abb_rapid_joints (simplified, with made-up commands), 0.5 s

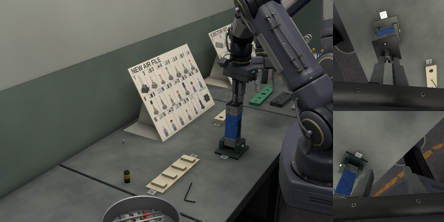R joints 27 10 1 120 -8 58 40, 289 -303 181, -17 30 -94, -86 -50 0, 55. L joints -38 51 19 89 -30 62 -48, 356 -138 199, 0 0 -100, 87 -50 0, 14. Torso joints 541. Base. Camera 77 1126 721, 36 -84 -41, -92 -39 -2
T_ROB_R: MoveAbsJ [27.3,9.8,1.4,120.3,-7.9,58.1,40.4], v10, fine, tool0;
T_ROB_R: g_MoveTo 55.1;
T_ROB_L: MoveAbsJ [-37.7,50.6,18.9,89.5,-30.4,62.2,-48.4], v10, fine, tool0;
T_ROB_L: g_MoveTo 13.8;
Set_torso [541.2];
Set_base [0.0,0.0,0.0];

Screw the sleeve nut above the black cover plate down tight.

T_ROB_R: MoveAbsJ [27.3,9.9,1.4,120.3,-7.9,58.0,40.4], v10, fine, tool0;
T_ROB_L: MoveAbsJ [-48.3,49.6,2.0,88.2,-16.7,58.8,7.2], v150, fine, tool0;
T_ROB_L: g_MoveTo 0.0;
